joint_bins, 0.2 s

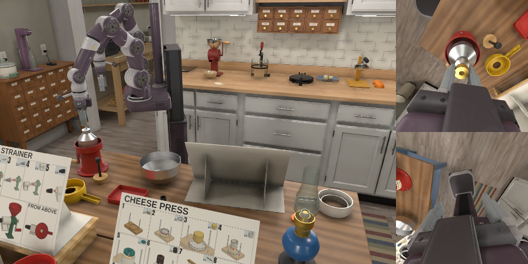R joints -34 0 7 133 0 39 33, 283 -36 1105, 0 0 -100, 0 -100 0, 94. L joints 33 3 32 109 0 35 147, 333 373 1044, 0 0 -100, -2 100 0, 32. Torso joints 781. Base. Camera 17 1818 1588, -15 -90 -40, -99 17 -1

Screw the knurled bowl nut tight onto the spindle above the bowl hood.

128 128 128 128 128 128 128 255 128 129 129 128 128 125 128 0 128 128 128 128
